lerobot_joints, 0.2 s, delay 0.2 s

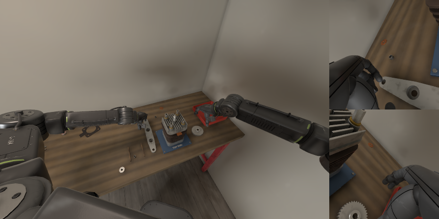R joints 78 40 -91 98 67 -48 23, 560 -83 946, -1 1 -100, 75 66 0, 78, tips 13 -6 105, 20 84 105, 5 84 105, -9 34 56, -18 32 50. L joints 65 63 -92 115 33 -54 67, 499 238 876, 0 0 -100, -100 8 0, 24, tips 13 -13 91, 14 -65 91, 5 -36 62, -9 -34 55, -18 -33 50. Torso joints 757. Base. Camera 132 19 1428, 67 16 -72, 23 -97 0
{"right_j1.pos": 78.3, "right_j2.pos": 40.4, "right_j3.pos": -90.9, "right_j4.pos": 97.9, "right_j5.pos": 66.8, "right_j6.pos": -47.8, "right_j7.pos": 22.9, "right_grip.pos": 97, "right_thumb_x.pos": 12.6, "right_thumb_y.pos": -6.1, "right_thumb_z.pos": 104.6, "right_index_x.pos": 19.5, "right_index_y.pos": 84.3, "right_index_z.pos": 105.4, "right_middle_x.pos": 5.0, "right_middle_y.pos": 84.4, "right_middle_z.pos": 104.9, "right_ring_x.pos": -8.6, "right_ring_y.pos": 33.9, "right_ring_z.pos": 55.9, "right_little_x.pos": -18.2, "right_little_y.pos": 32.5, "right_little_z.pos": 50.3, "left_j1.pos": 65.0, "left_j2.pos": 62.7, "left_j3.pos": -91.6, "left_j4.pos": 114.9, "left_j5.pos": 33.4, "left_j6.pos": -53.8, "left_j7.pos": 67.4, "left_grip.pos": 30, "left_thumb_x.pos": 13.4, "left_thumb_y.pos": -13.4, "left_thumb_z.pos": 90.7, "left_index_x.pos": 13.7, "left_index_y.pos": -64.8, "left_index_z.pos": 91.4, "left_middle_x.pos": 5.3, "left_middle_y.pos": -36.1, "left_middle_z.pos": 62.1, "left_ring_x.pos": -8.5, "left_ring_y.pos": -33.9, "left_ring_z.pos": 55.0, "left_little_x.pos": -18.2, "left_little_y.pos": -32.8, "left_little_z.pos": 50.0, "t1.pos": 757.1, "forward.pos": 0.0, "left.pos": 0.0, "turn_left.pos": 0.0}

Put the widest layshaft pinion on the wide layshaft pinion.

{"right_j1.pos": 70.0, "right_j2.pos": 37.3, "right_j3.pos": -94.5, "right_j4.pos": 90.1, "right_j5.pos": 59.1, "right_j6.pos": -38.5, "right_j7.pos": 22.9, "right_grip.pos": 97, "right_thumb_x.pos": 12.8, "right_thumb_y.pos": -6.5, "right_thumb_z.pos": 104.5, "right_index_x.pos": 19.5, "right_index_y.pos": 84.4, "right_index_z.pos": 105.4, "right_middle_x.pos": 5.0, "right_middle_y.pos": 84.5, "right_middle_z.pos": 104.9, "right_ring_x.pos": -8.6, "right_ring_y.pos": 33.9, "right_ring_z.pos": 56.2, "right_little_x.pos": -18.0, "right_little_y.pos": 33.3, "right_little_z.pos": 49.6, "left_j1.pos": 65.1, "left_j2.pos": 62.8, "left_j3.pos": -91.5, "left_j4.pos": 115.0, "left_j5.pos": 33.5, "left_j6.pos": -53.9, "left_j7.pos": 67.3, "left_grip.pos": 30, "left_thumb_x.pos": 14.1, "left_thumb_y.pos": -12.8, "left_thumb_z.pos": 91.2, "left_index_x.pos": 13.7, "left_index_y.pos": -65.0, "left_index_z.pos": 91.9, "left_middle_x.pos": 5.3, "left_middle_y.pos": -36.2, "left_middle_z.pos": 62.0, "left_ring_x.pos": -8.7, "left_ring_y.pos": -33.3, "left_ring_z.pos": 54.5, "left_little_x.pos": -17.7, "left_little_y.pos": -32.8, "left_little_z.pos": 49.7, "t1.pos": 756.3, "forward.pos": -0.1, "left.pos": 0.0, "turn_left.pos": 0.0}
